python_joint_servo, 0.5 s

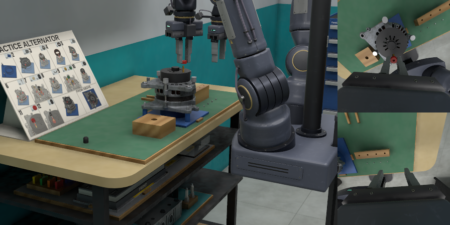R joints -14 7 -18 105 -19 67 3, 393 -288 164, 1 0 -100, 1 -100 0, 60. L joints -36 24 4 93 -18 76 13, 387 13 209, 0 0 -100, -54 -84 0, 19. Torso joints 499. Base. Camera -387 1596 547, 44 -85 -28, -89 -46 1
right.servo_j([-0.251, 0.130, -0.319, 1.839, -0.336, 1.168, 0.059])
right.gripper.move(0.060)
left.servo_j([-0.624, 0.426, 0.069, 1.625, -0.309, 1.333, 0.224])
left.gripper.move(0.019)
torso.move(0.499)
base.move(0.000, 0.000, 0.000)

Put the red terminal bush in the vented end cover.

left.servo_j([-0.620, 0.430, 0.067, 1.636, -0.311, 1.316, 0.223])
left.gripper.move(0.000)
